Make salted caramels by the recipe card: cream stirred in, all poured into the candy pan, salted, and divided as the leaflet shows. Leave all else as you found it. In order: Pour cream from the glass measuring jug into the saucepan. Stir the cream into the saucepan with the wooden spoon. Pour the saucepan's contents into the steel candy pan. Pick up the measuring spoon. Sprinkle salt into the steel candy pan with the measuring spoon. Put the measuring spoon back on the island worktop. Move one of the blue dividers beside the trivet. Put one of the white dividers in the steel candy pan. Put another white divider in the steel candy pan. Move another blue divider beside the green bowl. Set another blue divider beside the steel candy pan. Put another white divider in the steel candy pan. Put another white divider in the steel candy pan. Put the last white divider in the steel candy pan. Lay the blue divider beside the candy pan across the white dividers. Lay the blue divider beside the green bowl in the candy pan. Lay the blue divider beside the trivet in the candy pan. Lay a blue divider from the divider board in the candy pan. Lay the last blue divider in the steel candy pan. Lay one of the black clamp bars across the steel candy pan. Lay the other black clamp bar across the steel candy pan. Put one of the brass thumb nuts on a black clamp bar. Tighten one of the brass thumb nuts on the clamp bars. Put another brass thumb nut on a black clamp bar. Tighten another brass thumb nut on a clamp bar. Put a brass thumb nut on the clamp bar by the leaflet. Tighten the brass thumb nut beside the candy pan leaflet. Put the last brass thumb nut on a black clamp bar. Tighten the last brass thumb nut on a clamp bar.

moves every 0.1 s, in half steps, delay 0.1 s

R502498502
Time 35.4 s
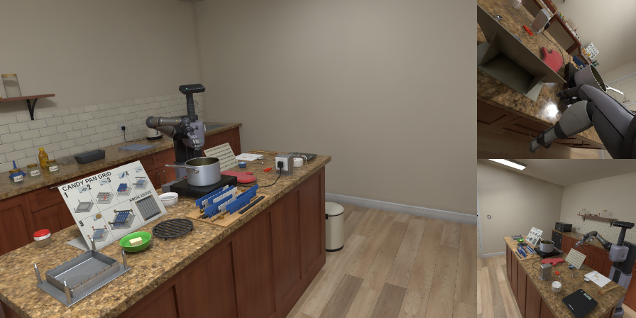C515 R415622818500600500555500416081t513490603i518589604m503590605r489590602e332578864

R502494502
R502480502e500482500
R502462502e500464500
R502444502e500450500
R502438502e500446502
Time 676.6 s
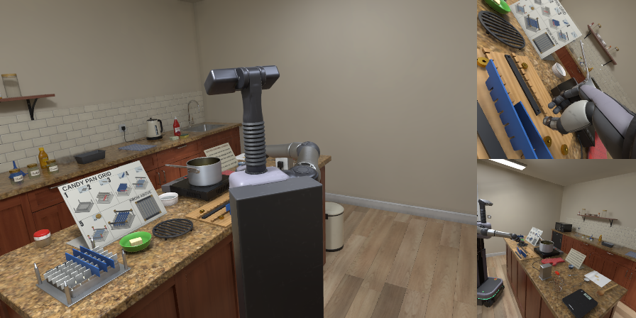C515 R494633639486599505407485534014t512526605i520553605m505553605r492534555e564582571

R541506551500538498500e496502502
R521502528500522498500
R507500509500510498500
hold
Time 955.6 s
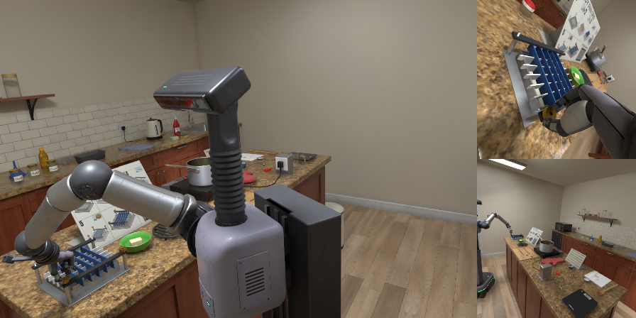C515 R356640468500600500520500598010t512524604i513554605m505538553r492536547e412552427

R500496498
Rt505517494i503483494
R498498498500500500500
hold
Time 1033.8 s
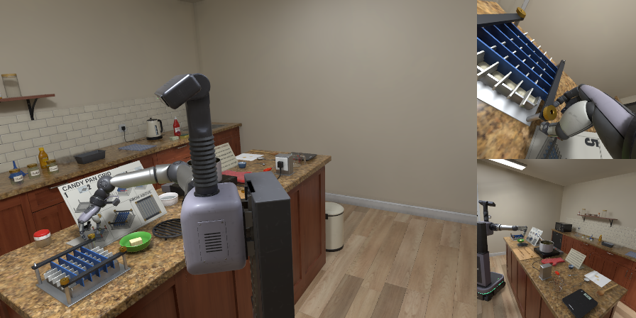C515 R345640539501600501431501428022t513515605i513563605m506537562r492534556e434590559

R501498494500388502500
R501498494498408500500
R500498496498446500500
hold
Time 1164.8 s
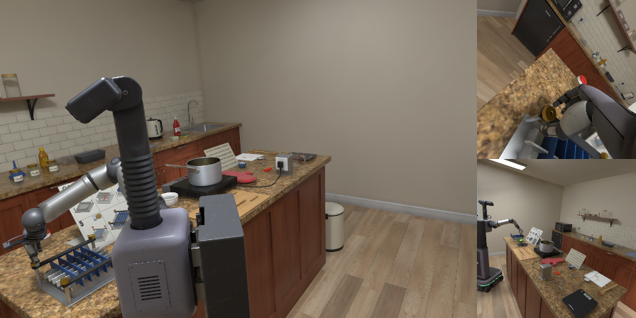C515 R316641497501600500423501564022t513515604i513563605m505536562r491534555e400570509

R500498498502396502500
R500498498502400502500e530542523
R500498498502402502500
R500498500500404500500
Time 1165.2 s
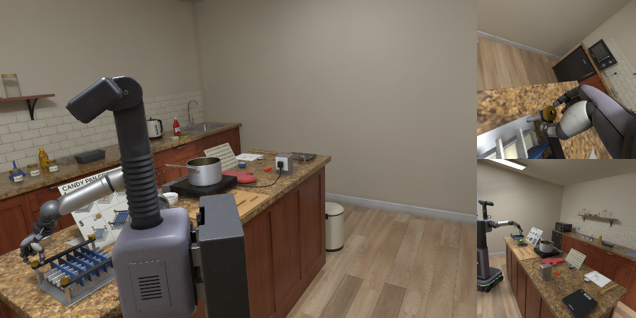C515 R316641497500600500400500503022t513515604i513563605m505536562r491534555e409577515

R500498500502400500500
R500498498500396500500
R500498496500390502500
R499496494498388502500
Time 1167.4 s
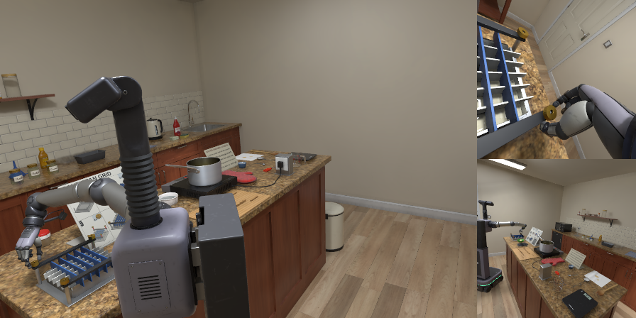C515 R315641497500600500490500401019t513517604i513562605m505536562r491534555e384584501

Rt500504500i500495500
Rt500504500i500495500
Rt500504500i500495500
Rt500504500i499500500
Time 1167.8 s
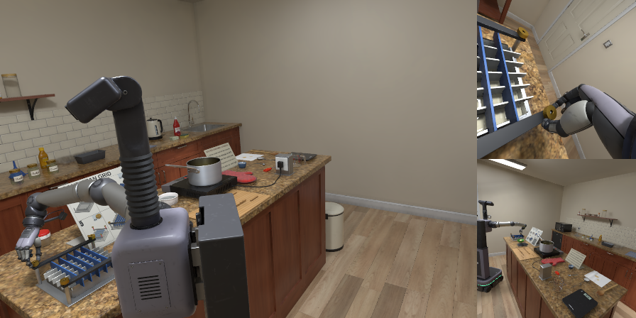C515 R315641497500600500490500401012t513522604i513557606m505536562r491534555e384584501

Rt500504500i500501500
Rt500500499i500497500
Rt500506498i501489497r500500499
Rt501512496i502482495m500500498r500500497
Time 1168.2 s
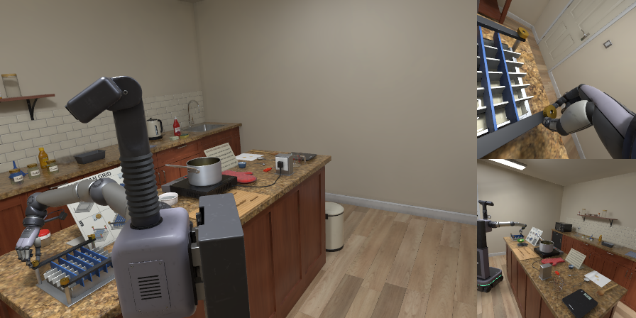C515 R315641497500600500490500401010t513524604i512557606m505536562r491534555e384584501

Rt501517495i503480493m500500497
hold
Rt502517495m500500497r500500498
R502498500500504500500r500500498
R502498500502532500500m500500497r500500498e537496532
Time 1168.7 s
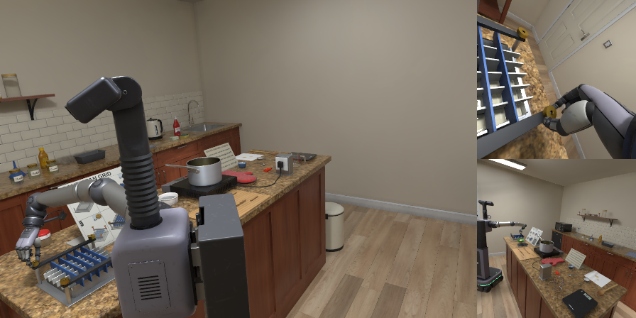C515 R315641496500600500490500401008t513525604i513554605m505536558r491534552e384584501

R502498500502562500500r500501498
R504498500500584502500m500500497r500501498
R504498500498592502500
R504498500498594502500m500501498r500501498
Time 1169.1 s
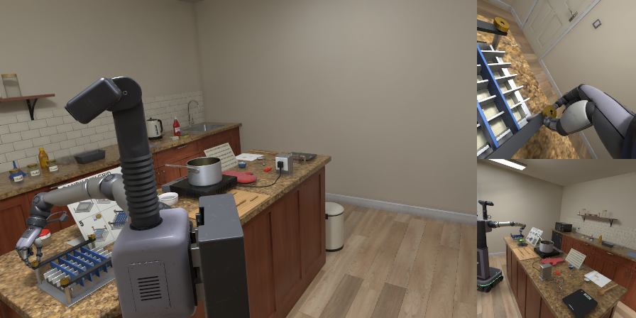C515 R315641497501600501461501408008t513525604i513555605m505536555r491535549e393583508

R502498500500592502500
R502498498500592502500
R502498498500592502500
R502498498498594502500e531490511
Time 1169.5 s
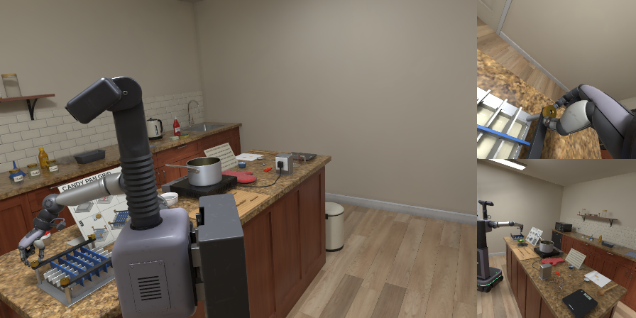C515 R315641497501600501417501444008t513525604i512555605m505537553r491536547e405581515

R502498498498592502500
R502498498498592502500
R502498498500592502500
R500498498500594500500e468462477
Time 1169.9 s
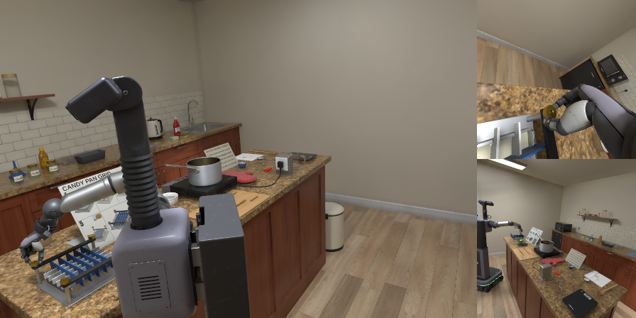C515 R316641497500600500400500498008t513525604i512555605m505537553r491536547e409578516

R500498498500594500500
R500498498500594500500
R500498498500594502500
R500498498500594502500e439472449
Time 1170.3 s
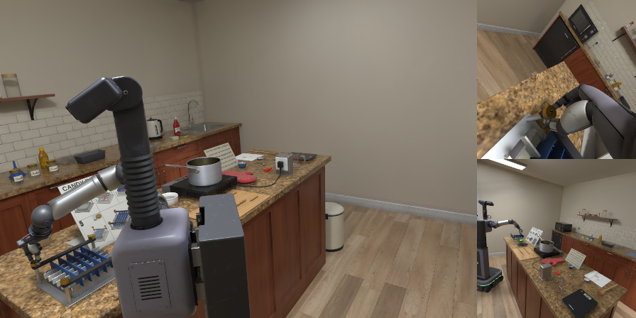C515 R316641497501600500415501553008t513525604i513554605m505537553r491536547e402571511

R500498498500592502500
R500498498500592500500
R500498498500592500500
R500498498500592500500e440508443
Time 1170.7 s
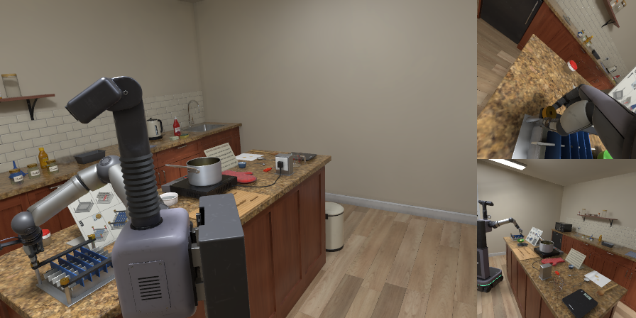C515 R316641497500600500458500591009t513524604i513554605m505537553r491536547e391566501

R500498498500588500500
R502498498500560500500
R502498498500530500500
hold
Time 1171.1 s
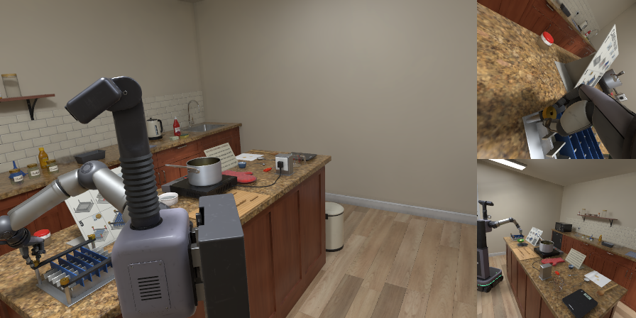C515 R316641497500600500509500600009t512524604i513553605m505537553r491536547e382568492

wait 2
Rt503517495i503485495m500501499
Rt501508498i501493498m500501500
Rt500499500i500501500m500500501
Rt500498500i500502500m500499501
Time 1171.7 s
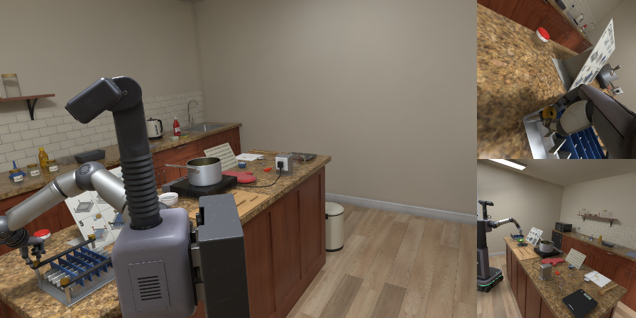C515 R316641496500600500513500599011t512523604i513555605m505538553r491536547e381568491

Rt500497500i500502500
Rt500497500i500503500
Rt501493500i500507500m500500503r500499503
Rt501495500m500500505r500498505
Rm500499506r500498505
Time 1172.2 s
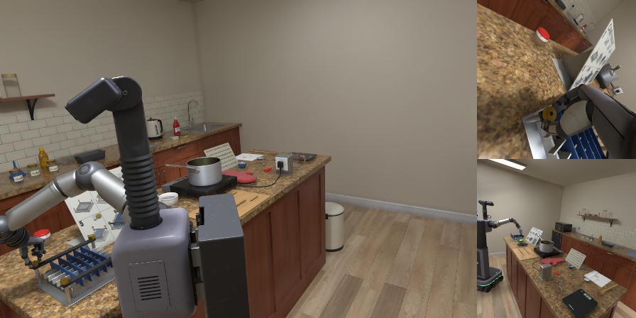C515 R316641497500600500513500599019t512517605i513560605m505537555r491535549e381568491

Rm500500505r500499505
Rm500500504
R500498498500472500500
R500498500500434500500e538490540
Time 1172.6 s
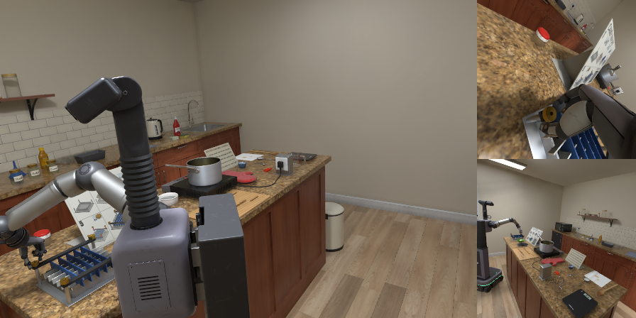C515 R316641497500600500512500599022t512515604i513563605m505536562r491533555e381568491

R502496500500404500500r500500501
R504496500500392500500
R504498496500388500500e579510573
R502498496502386502500
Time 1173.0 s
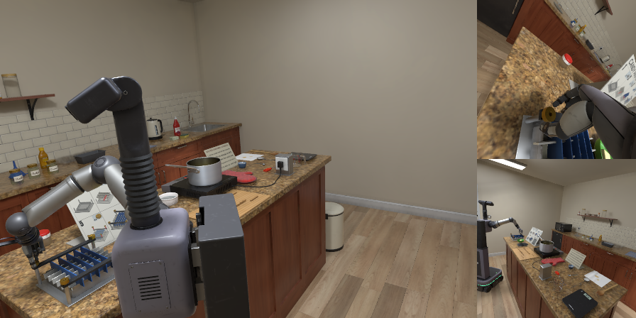C515 R316641497500600500456500590022t512515604i513563605m505536562r491533555e390566500

R502500496500386502500
R500498498500388500500e572548558
R500498498500392500500
R500498498502396502500
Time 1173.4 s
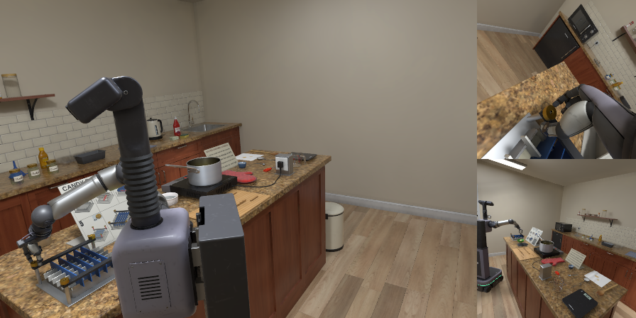C515 R316641497501600500408501540022t512515604i513563605m505536562r491534556e404571512

R500498498502400502500
R500498498502404502500
R498498500500404502500
R498498500500400500500
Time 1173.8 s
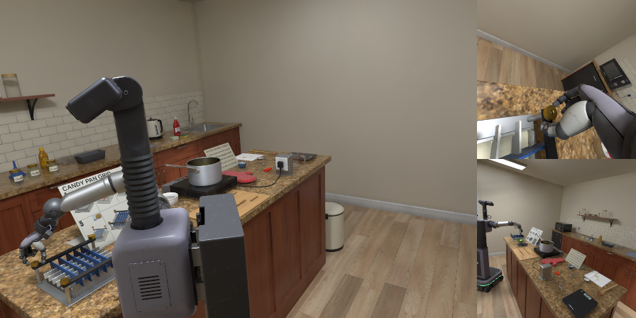C515 R316641497500600500402500479022t512515604i513563605m505536562r491534556e409578516

R500498500500396500500
R500498496500390502500
R501498494500388502500
R499498492500386502500
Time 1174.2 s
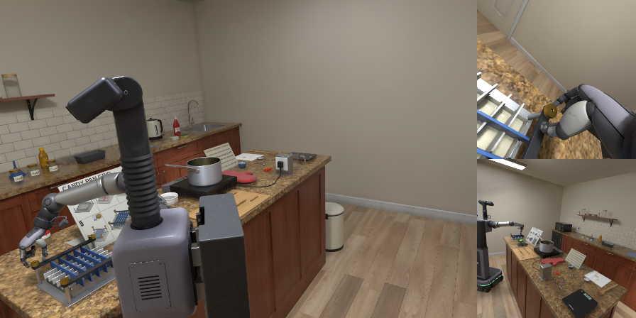C515 R316641497501600501435501424022t512515604i513563605m505536562r491534556e402581513

R499496492500390502500
R499498492498422502500
R501498494498460500500
R504498498
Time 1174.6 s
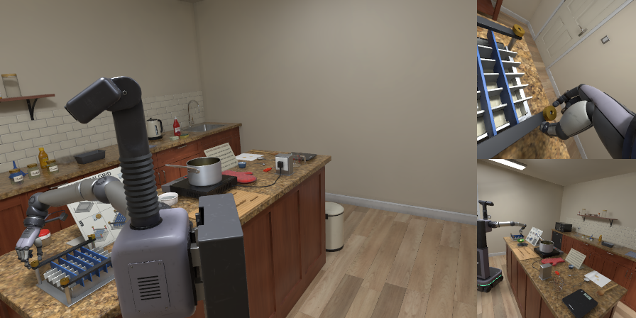C515 R315641496500600500487500401022t512515604i513563605m505536562r491534556e387583503

hold
hold
hold
Rt500505500i499495500
hold
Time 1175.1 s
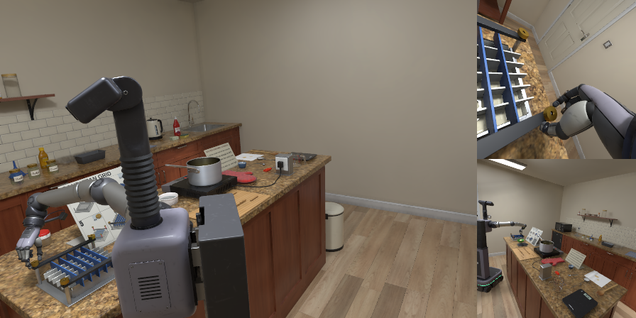C515 R316641496500600500490500401022t512515604i513563605m505536562r491534556e385584501

Rt500505500i500495500
Rt500504500i500495500
Rt500504500i500495500
Rt500504500i500495500
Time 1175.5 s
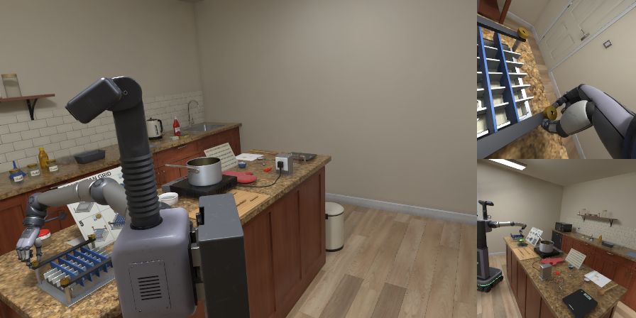C515 R315641496500600500490500401013t513521604i513557605m505536562r491534556e385584501

Rt500504500i500499500
Rt500502499i501496499
Rt501508498i502489497m500500499r500500498
Rt502515495i503482494m500500497
Rt502517494i503480493r500500497
Rt502518494m500500497
R502498500500508500500m500500497r500500498
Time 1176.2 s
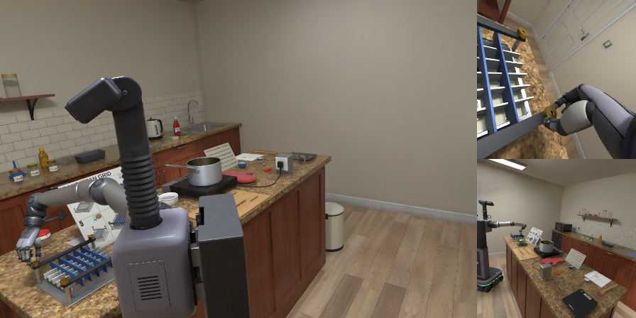C515 R315641496500600500490500401008t513524604i513554605m505536560r491534553e385584501

R502498500502538500500r500500498e540496536
R502498500502568500500m500500497r500500498
R502496500500586502500
R502498500500592502500m500500498r500501498
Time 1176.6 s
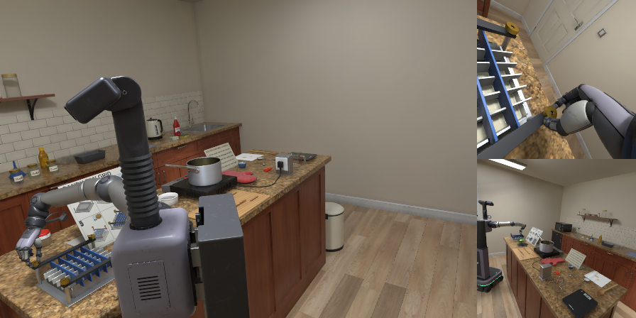C515 R315641496501600501471501404008t513525604i513554605m505537557r491534551e390583506

R502498500498594502500t502516495m500500498r500501498
R502498500498594502500
R502498500498592502500
R502498498500592502500m500501499r500501499
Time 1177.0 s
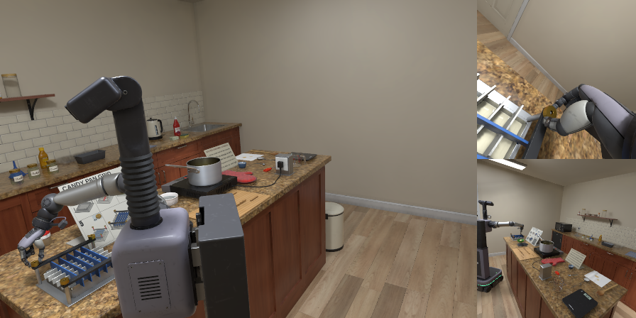C515 R315641497501600500423501436008t514525604i513555605m505537554r491535549e404581514

R500498498500592502500
R500498498500594502500e510476499
R500498498500592500500
R500498500500594500500
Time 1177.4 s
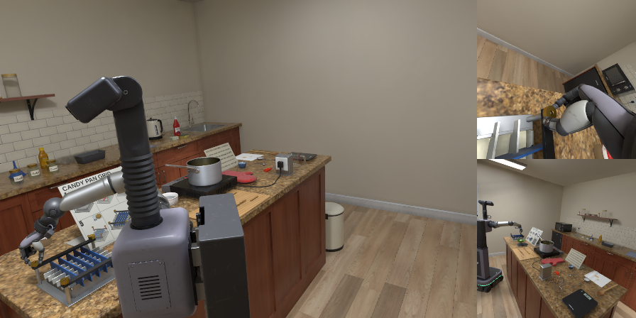C515 R316641497500600500401500487009t514525604i513554605m505538553r491535548e409578516

R500496500500594502500
R500496500500594502500
R502498500500594502500t501518494r500501499
R500498500500594502500e443470454
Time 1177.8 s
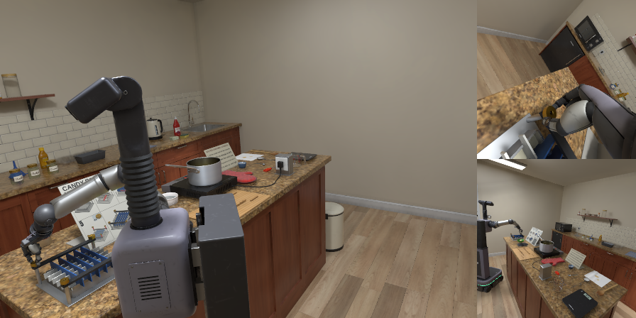C515 R316641497500600500410500544009t514524604i513554605m505538553r491535548e404571512

R500498500500594500500
R500498500500592500500
R502498500500592500500
R502498500500592500500e442500444
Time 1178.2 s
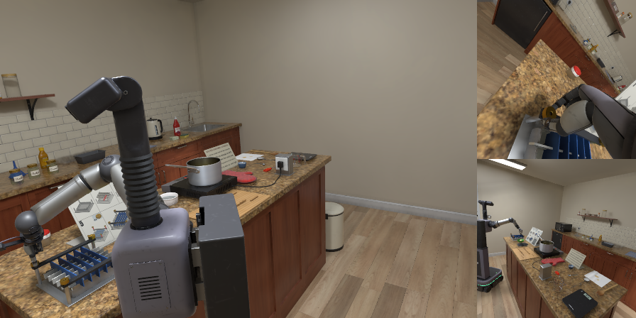C515 R316641497500600500449500586010t513523604i513553605m505538553r491536547e393566502

R502496500500594500500
R502498498500584500500
R502498498500554500500i502485494
hold
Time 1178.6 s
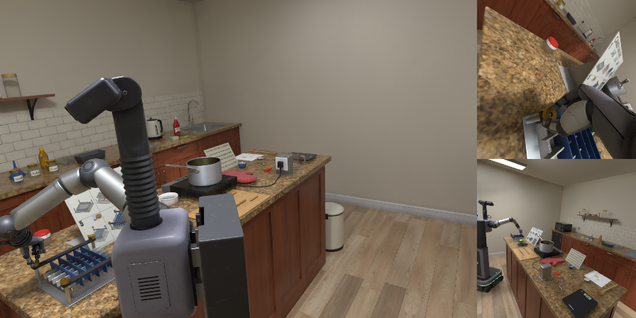C515 R316641497500600500502500600010t512523604i513552605m505538553r491536547e383567492

hold
R502496498500502500500
hold
hold
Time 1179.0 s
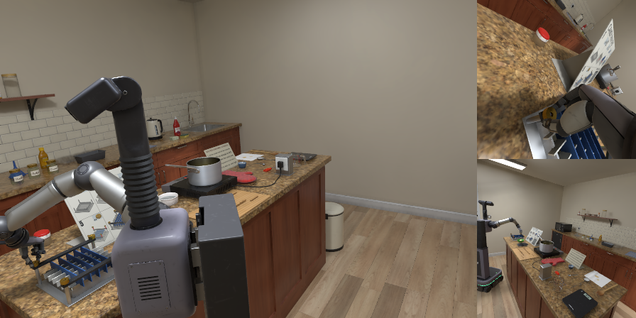C515 R316641497500600500513500599010t512523604i513552605m505538553r491536547e381567490

hold
Rt502511497i501491497
Rt500501500i500499500
Rt500499500i500501500
Rt500497500i500502500
Rt500497500i500503500
R502498498t501494500i500507500m500500502r500499502
Ri500507500m500500505r500498505
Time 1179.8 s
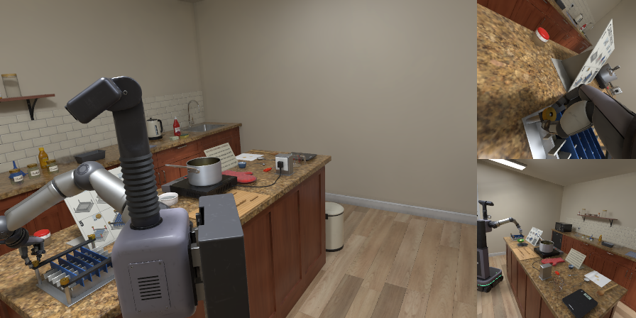C515 R316641497500600500513500599015t511519605i513556605m505538553r491536547e381567490

Rt501497500m500499506r500498505
Rm500499506r500499505
Ri500501500r500499504
R502498498500482500500m500500503
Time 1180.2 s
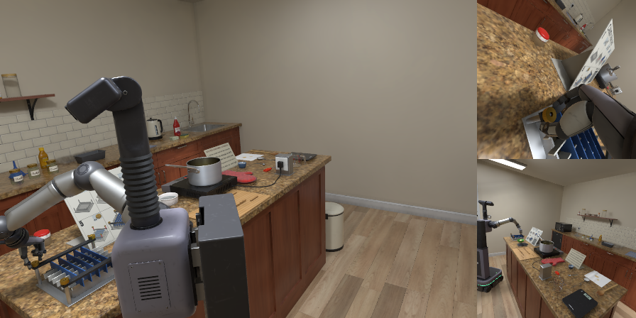C515 R316641497500600500513500599022t512515605i513562605m505536560r491534553e381567490

R502498500500446500500e534492538
R500498500500412502500
R502498500500394502500
R502498498500388500500e577506573
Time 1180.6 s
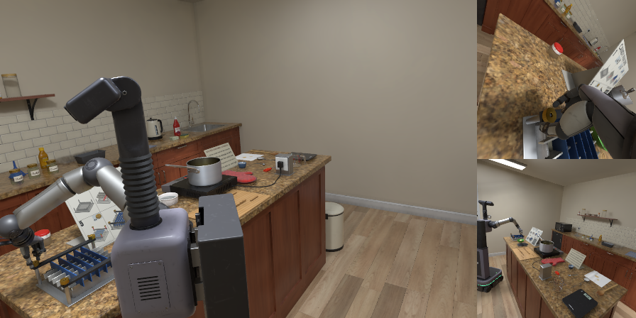C515 R315641497500600500478500597022t512515605i513563605m505536562r491533555e385566495

R502498496500386500500
R500498496500386500500
R500498496500388502500
R500498496500390502500e563548551
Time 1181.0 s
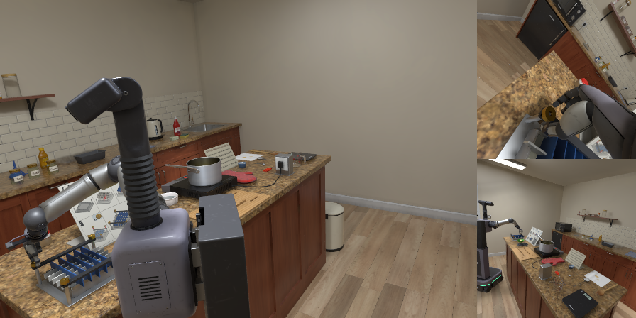C515 R315641497500600500419500559022t512515605i513563605m505536562r491533555e399568508

R502498496500396500500
R500498500502400500500
R500498500502402502500
R500498500502404502500
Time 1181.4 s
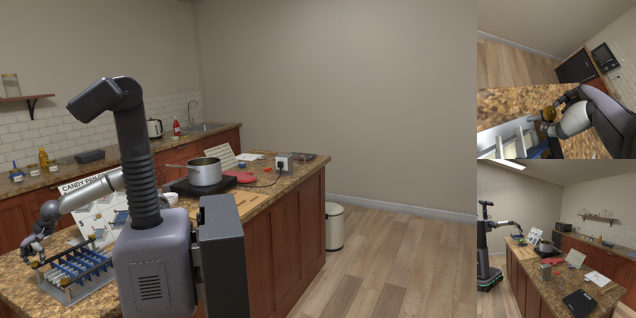C515 R316641497501600500400501499022t512515605i513563605m505536562r491533555e408575515

R500498498500402502500e484534500
R500498498500396500500
R500498496500392500500
R501496494500388502500
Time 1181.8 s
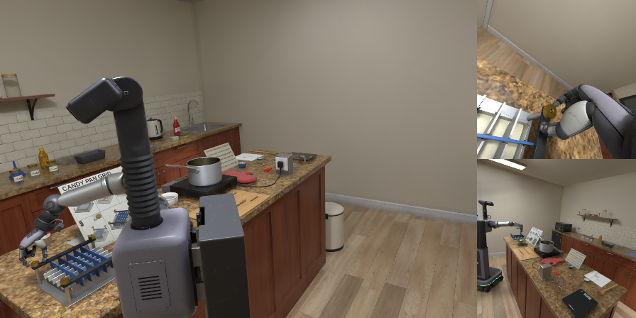C515 R316641497501600501419501441022t512515605i513563605m505536562r491533555e406581515

R501496494500386502500
R501498494498386502500
R501498494498410502500
R501498494498448502500
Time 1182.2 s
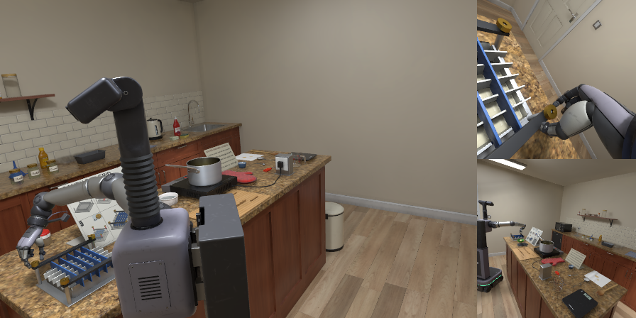C515 R316641497500600500476500403022t512515605i513563605m505536562r491533555e391582507

hold
hold
hold
hold
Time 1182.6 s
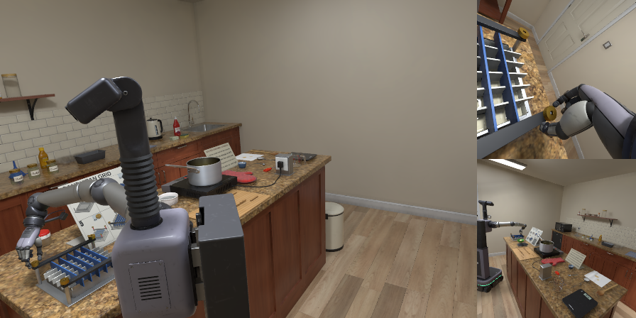C515 R316641497499600499490499400022t512515605i513563605m505536562r491533555e385585501

Rt500503500i500498500
Rt500506500i500495500
R502498498
Rt500505500i500495500
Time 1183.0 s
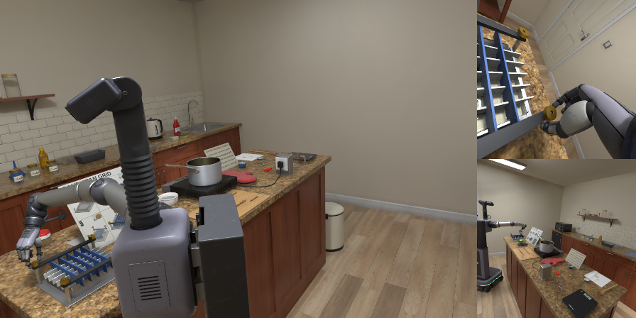C515 R315641497500600500490500400017t513519605i513560605m505536562r491533555e385584501

Rt500505500i500495500
Rt500505500i500495500
Rt500504500i500500499
Rt500502499i500496499
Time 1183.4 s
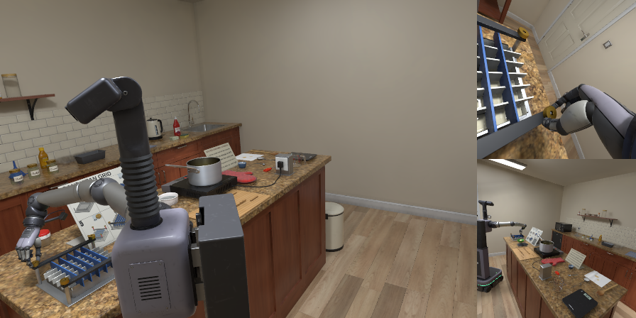C515 R315641496500600500490500400010t513523605i513556606m505536562r491533555e385584501

Rt501509497i502489497m500500499r500501499
Rt502515495i503482495m500500497r500500497
Rt502517494i503481493
Ri502482494m500500497r500500498
Rm500500497r500500498
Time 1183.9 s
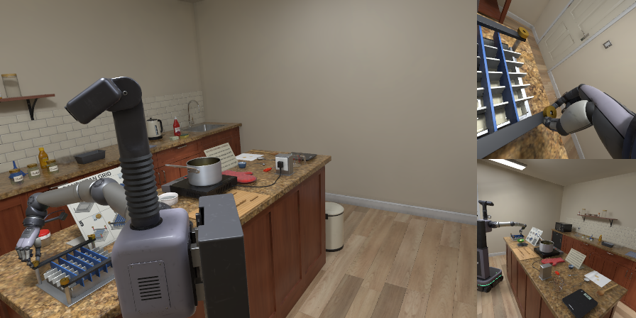C515 R315641496500600500490500400008t513525604i513555605m505537560r491534553e385584501

R502498498500518500500r500500498
R502498498500540500500m500500497r500500498
R502496498500556500500
R502496500500562500500m500500498r500501498
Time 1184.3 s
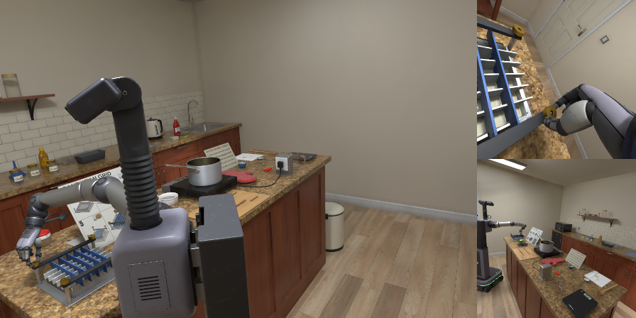C515 R315641496500600500480500402008t513525604i513555605m506537557r491534550e388583504

R502498498500564500500i503482494m500500498e560498543
R502498500500564500500
R502498500500564500500m500501498r500501499
R502498500500562500500
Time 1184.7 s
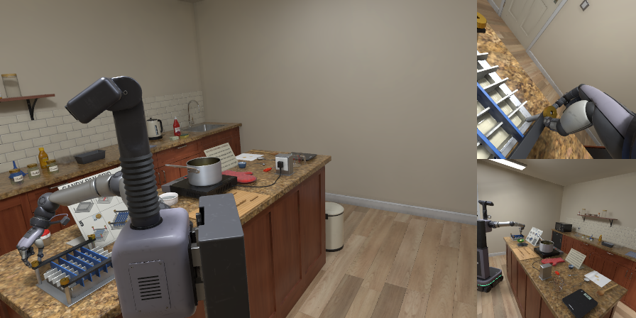C515 R316641497500600500444500417008t512525604i513555605m506537554r491535548e398582511

R502498500500564500500
R502498500500564502500
R502498500500564502500
R500498498500562500500
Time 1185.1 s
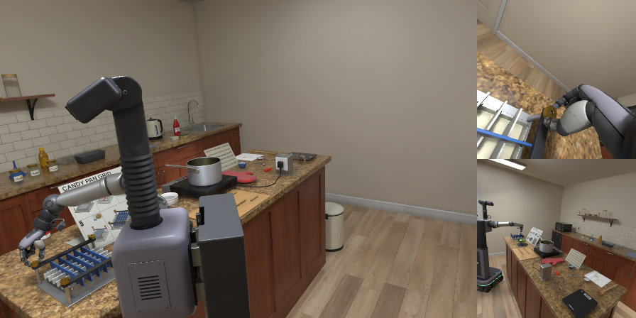C515 R316641497500600500416500445009t512525604i513555605m506538553r491536548e406581515

R500498500500552500500
R500496500500538500500
R500496500500528500500
R500496500500522500500t506517495r500501499
